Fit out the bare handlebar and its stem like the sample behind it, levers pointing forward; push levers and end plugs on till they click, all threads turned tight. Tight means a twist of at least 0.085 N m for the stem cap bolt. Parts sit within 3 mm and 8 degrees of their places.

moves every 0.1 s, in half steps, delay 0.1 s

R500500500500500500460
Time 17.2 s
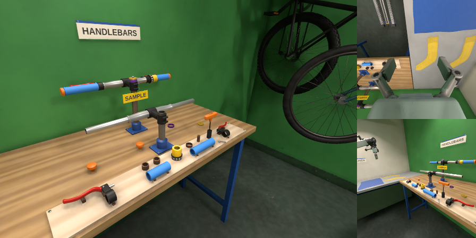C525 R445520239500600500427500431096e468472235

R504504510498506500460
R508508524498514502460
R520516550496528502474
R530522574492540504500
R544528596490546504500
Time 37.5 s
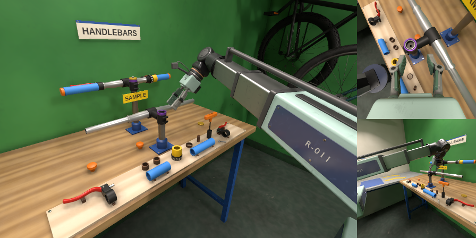C525 R501564428442579479476507597051e541524416

R582556606494550460500
R578564606498548464500
R576570606500546468500
R574574604502544470500
R572574602502544472500
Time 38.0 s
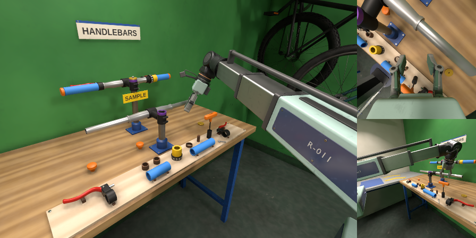C525 R516576447457590493508512599051e546527426

R572572602504546472500
R572570600504548472500
R568562592506546474500
R560554580508540478500
R544540560506530484500
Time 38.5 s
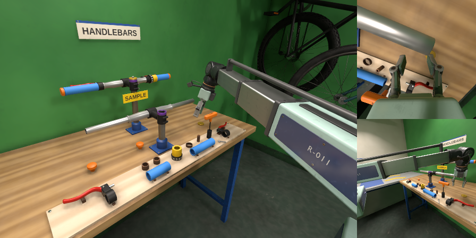C525 R530590468475597505542506591051e550536439

R530526540506520490500
R516514522
R508506510502506496500
hold
hold
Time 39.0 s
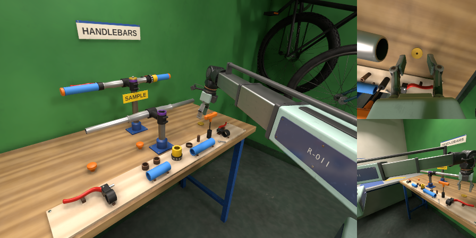C525 R536595475482598511552500585051e551540444

hold
R496518500506498500500
R494536500512498500500
R492550502512500498500
R492552506
R492544506504500500500
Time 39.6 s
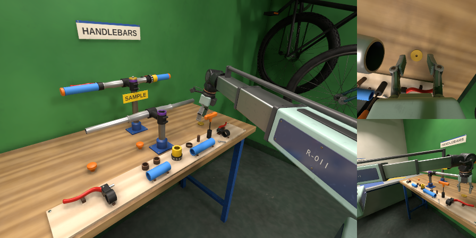C525 R535600475483597516552495585051e550546441

R494532506502500500470
R496516502
R498508500500500500500
hold
hold
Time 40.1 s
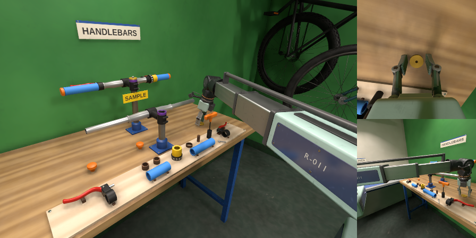C525 R534605476483597517552494585034e549550442

hold
hold
hold
R498482498
R496460494500498500500
R488430478498494500500
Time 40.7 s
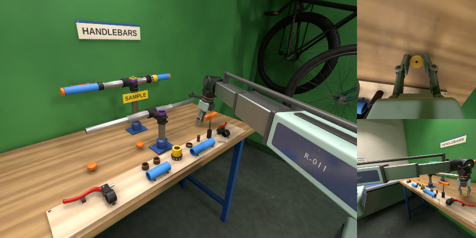C525 R534603475483597517552494585034e549548441

R478408462496490500500
R468394444496488500500
R458390432494488500500
R448396420496490500500
R440406412
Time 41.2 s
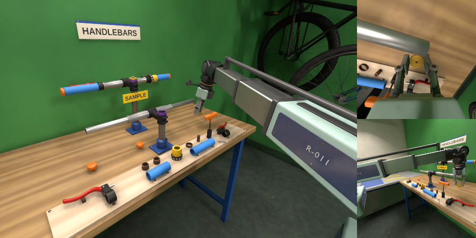C525 R527583464482598513546497589034e544530433

R434414406
R430420402
R426424402
R426428402
R422434400
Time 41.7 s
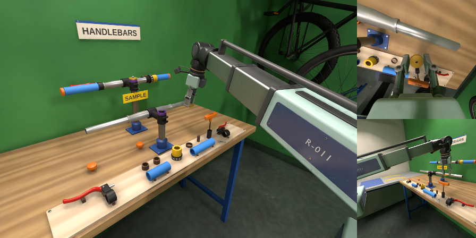C525 R512566445482598513545497589034e531516415

R418442400498496500500
R410454398496492500500
R404468400496490502500
R406482406494488502500
R414494418496488502500
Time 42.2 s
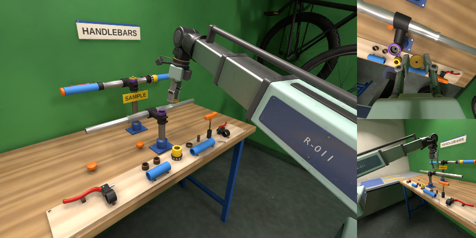C525 R494557424481598510540498591034e516508398

R438510442
R462522464
R484522484498498500500
hold
hold
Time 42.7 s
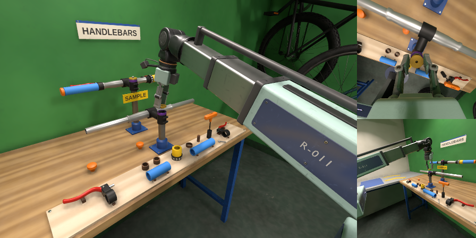C525 R485559416481598508537500593034e510510392

R500502500
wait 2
R500508500504500500500
R500514502506500500500
R500518500
R500518500
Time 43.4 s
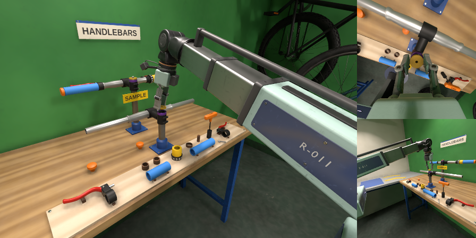C525 R485561416481598510537498593034e510512391

R500516500502500500500
R500514500
hold
R500504500500500500516
hold
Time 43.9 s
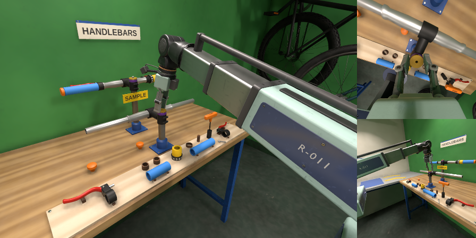C525 R485564416481598511537497593034e510514390

R500500500
hold
hold
hold
hold
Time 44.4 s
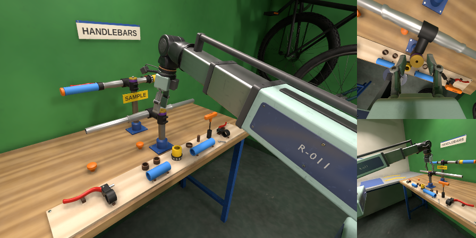C525 R485564416481598511537497593050e510514390

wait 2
R502484498
R510468496500500500477
R534454490500494498500
R560454486500488496500
R592466480498482494500
R614484478496478494500
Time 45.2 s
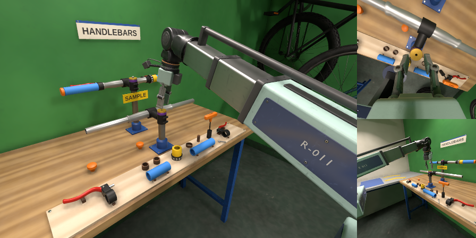C525 R490558415482598510534497594027e513509389

R626506480496478494500
R630528486496480494500
R624548494498484496500
R618564502498488496500
R612574508500490496500
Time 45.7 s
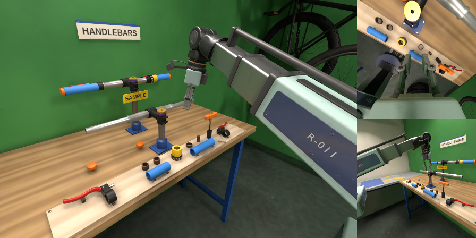C525 R517560412484599505520498598027e538513387

R608578512500492496500
R604582520500492496500
R598584532498490498500
R590588544498488496500
R578588554498484496500
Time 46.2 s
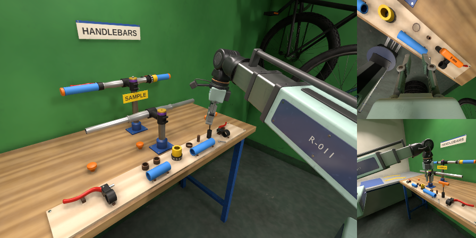C525 R538577415485599503513499599027e555527391

R564580556498484494500
R548568554498484496500
R534550544498488496500
R522534532
R512518518500496498500
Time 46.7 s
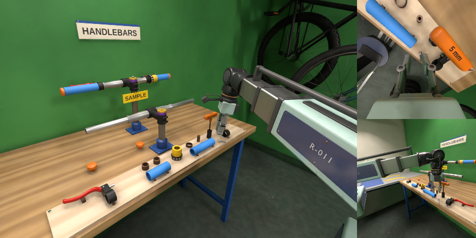C525 R550592426488599500502500600027e562538402

hold
hold
hold
R496518500
R494534500
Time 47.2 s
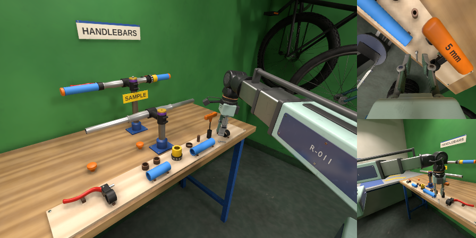C525 R551593427488599500501500600027e563539403

R492550500
R494554500
R494546500
R496532500
R498518500
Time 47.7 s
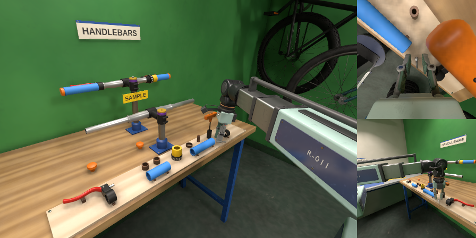C525 R550603427488599500501500600027e561547403

R500508500500500500473
hold
hold
hold
hold
